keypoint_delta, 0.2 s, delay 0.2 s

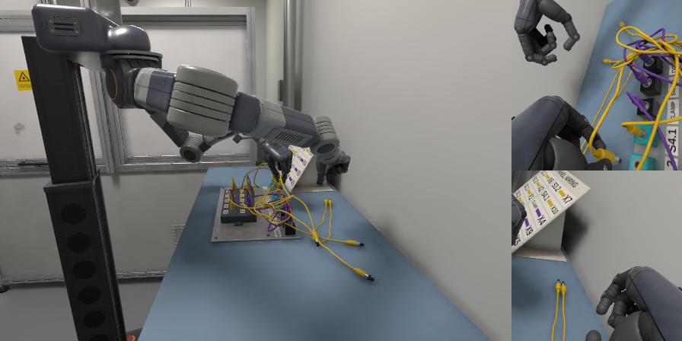R 201 245 790, 3 93 37, 57 -31 76, 10, tips 18 29 107, 18 65 108, 6 43 74, -10 40 66, -22 39 59. L 84 287 936, 17 98 8, -69 6 73, 1, tips 16 -36 124, 17 -58 125, 7 -45 63, -10 -43 56, -22 -42 51. Base. Camera 405, 0 26 96, 100 1 0

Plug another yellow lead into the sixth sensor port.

R500500500t500500500i500500500m500500500r500500500l501500500 L504531501495501494490502501t504477490i503523490m500500500r500500499l500500500 B500500500
